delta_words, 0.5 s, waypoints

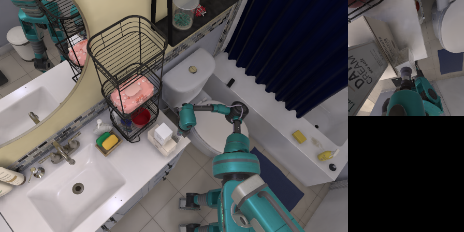R 156 1156 412, -9 100 -2, 79 8 61, 0. Camera 1288, 10 91 40, 99 -11 0

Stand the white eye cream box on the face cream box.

R left 1 up 146 near 46 cw 5 tipright 2
